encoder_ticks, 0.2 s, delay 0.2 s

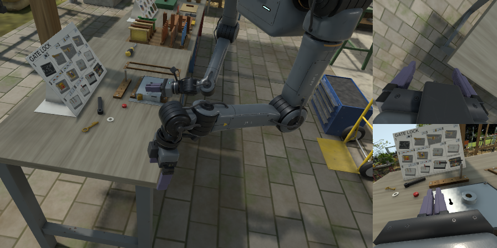R joints -15 22 -48 76 71 -2 -140, 358 -323 70, 89 -41 -19, -42 -91 0, 8. L joints -5 0 1 106 2 -91 -3, 440 252 143, 18 0 -98, 0 -100 0, 94. Torso joints 665. Base. Camera 566 738 761, -29 -71 -64, -95 30 10
1873,2302,1498,2913,2858,2030,457,8,1995,2044,2057,3256,2073,1008,2014,94,665,0,0,2048

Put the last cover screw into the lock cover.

1880,2290,1501,2883,2854,2039,470,0,1996,2045,2057,3256,2073,1008,2014,94,665,0,0,2048
